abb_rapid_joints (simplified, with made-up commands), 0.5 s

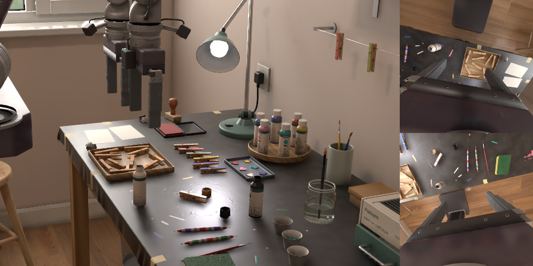R joints 16 12 111 0 57 -16, 370 -277 278, 0 0 -100, 0 -100 0, 110. L joints -25 27 100 0 54 25, 406 27 232, 0 0 -100, 0 100 0, 110. Torso joints 659. Camera -61 -1534 699, 38 86 -33, 92 -40 3
T_ROB_R: MoveAbsJ [16.0,12.1,110.8,0.0,57.1,-16.0], v10, fine, tool0;
T_ROB_R: g_MoveTo 110.0;
T_ROB_L: MoveAbsJ [-24.8,26.6,99.7,0.1,53.6,24.7], v10, fine, tool0;
T_ROB_L: g_MoveTo 110.0;
Set_torso [658.6];

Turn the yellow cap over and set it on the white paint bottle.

T_ROB_R: MoveAbsJ [14.4,15.4,112.2,2.8,49.8,-20.2], v80, fine, tool0;
T_ROB_R: g_MoveTo 95.0;
T_ROB_L: MoveAbsJ [-20.7,33.1,93.3,9.4,58.2,22.2], v80, fine, tool0;
T_ROB_L: g_MoveTo 101.7;
